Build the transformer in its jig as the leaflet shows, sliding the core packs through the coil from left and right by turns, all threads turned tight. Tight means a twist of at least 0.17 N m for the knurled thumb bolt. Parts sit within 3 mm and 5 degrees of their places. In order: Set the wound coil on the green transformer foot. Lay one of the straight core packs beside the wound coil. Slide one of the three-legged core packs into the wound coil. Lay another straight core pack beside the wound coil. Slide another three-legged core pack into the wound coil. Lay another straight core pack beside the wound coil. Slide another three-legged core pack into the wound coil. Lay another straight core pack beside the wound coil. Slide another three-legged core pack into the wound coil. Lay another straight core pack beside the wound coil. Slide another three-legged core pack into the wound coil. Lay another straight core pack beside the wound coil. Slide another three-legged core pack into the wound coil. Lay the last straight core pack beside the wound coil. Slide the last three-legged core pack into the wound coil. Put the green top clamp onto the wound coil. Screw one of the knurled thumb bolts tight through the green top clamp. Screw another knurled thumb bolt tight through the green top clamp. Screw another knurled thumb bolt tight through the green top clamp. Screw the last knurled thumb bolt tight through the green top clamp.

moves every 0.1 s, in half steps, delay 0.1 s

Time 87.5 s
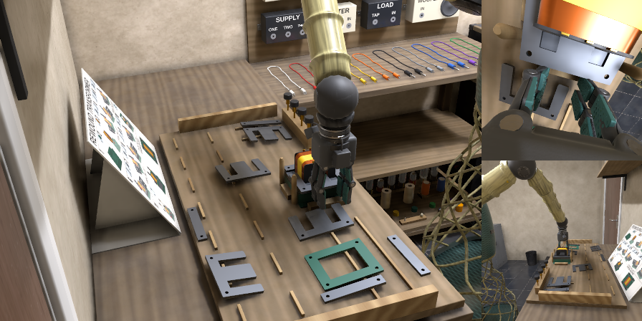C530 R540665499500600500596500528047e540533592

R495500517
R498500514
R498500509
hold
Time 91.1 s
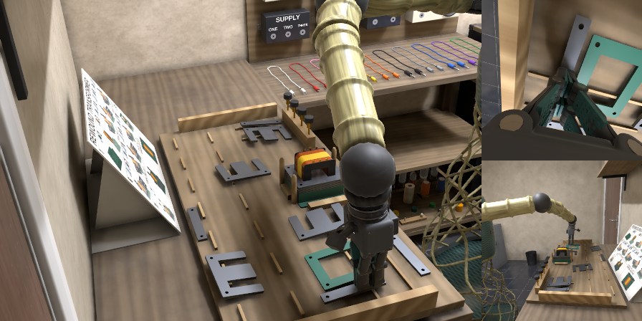C530 R549668435509600502472501596000e550572548

R506506481500504500500
R505506488
hold
hold
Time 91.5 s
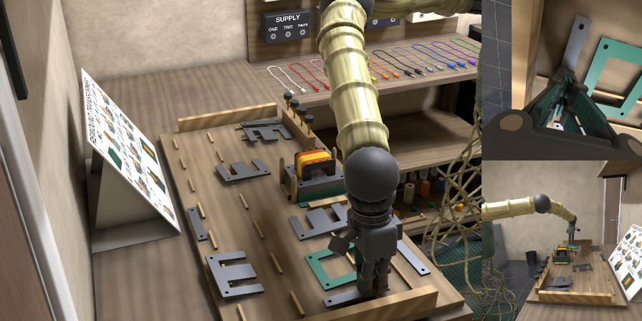C530 R550668432509600502475500597000e552573545

R508494500
R517484502
R530476509
R540476515500500500530
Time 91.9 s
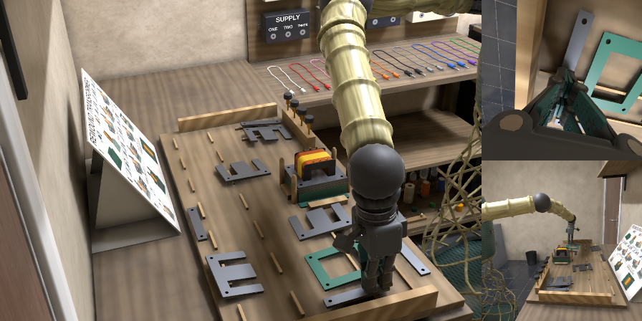C530 R552666432509600502475501597000e552571545

R534482513
R520490508
R510498504
hold
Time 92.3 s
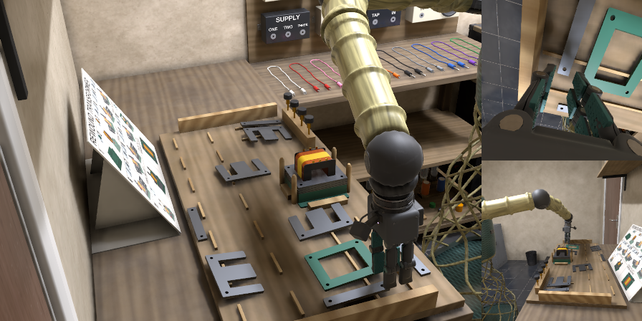C530 R559663434509600502474501597030e551567547

R503498500
hold
R501500499
hold
hold
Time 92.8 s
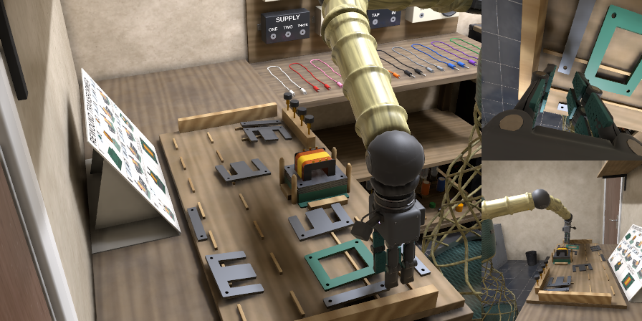C530 R559663434509600502474501597030e551566547

hold
R500510500501500501500
R501522499501502501500
R501526499
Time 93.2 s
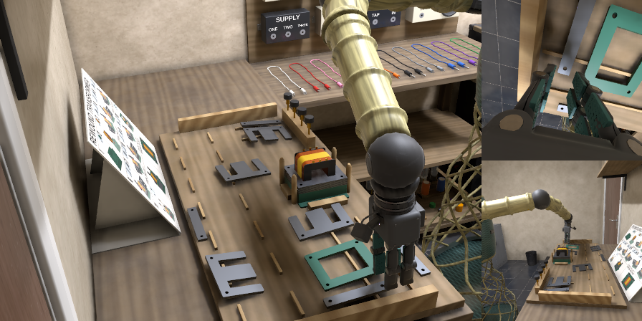C530 R559664434508600502475500597030e552567547

R500520500
R499510501
hold
hold
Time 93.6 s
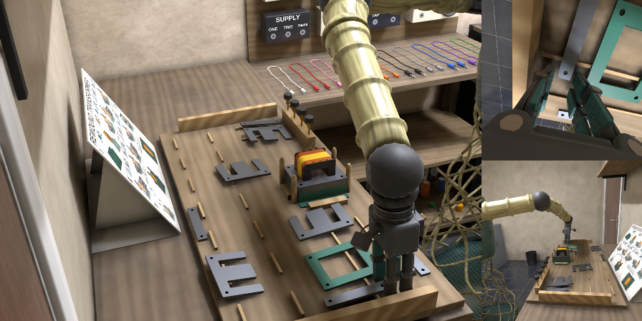C530 R559668434508600502475500597030e552569546

R500500500500500500479
hold
hold
hold
hold
